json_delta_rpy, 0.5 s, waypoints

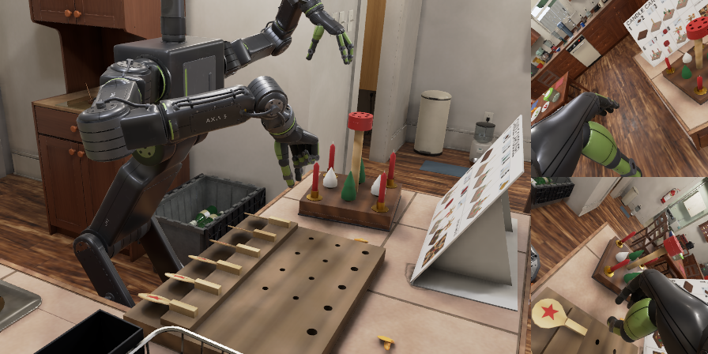R 451 -195 145, 19 0 -98, 6 100 1, 13, tips 15 26 124, 16 65 125, 6 44 74, -10 40 66, -21 39 59. L 340 339 321, 0 0 -100, -100 0 0, 96, tips 15 12 123, 21 -106 124, 4 -106 125, -13 -107 122, -28 -104 102. Base. Camera 813 -1186 563, -37 85 -37, 91 41 3

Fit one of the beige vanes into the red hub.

{"right": {"position": {"x": -10.3, "y": -33.7, "z": -60.7}, "rotation": {"roll": -0.4, "pitch": -1.4, "yaw": 0.2}, "grip": 0.15, "thumb": {"thumb_x": -1.0, "thumb_y": 0.0, "thumb_z": 0.0}, "index": {"index_x": -1.0, "index_y": 3.0, "index_z": 0.0}, "middle": {"middle_x": 0.0, "middle_y": 0.0, "middle_z": 1.0}, "ring": {"ring_x": 0.0, "ring_y": 0.0, "ring_z": 1.0}, "little": {"little_x": 0.4, "little_y": -0.5, "little_z": 0.5}}, "left": {"position": {"x": 0.6, "y": -0.1, "z": -0.1}}}
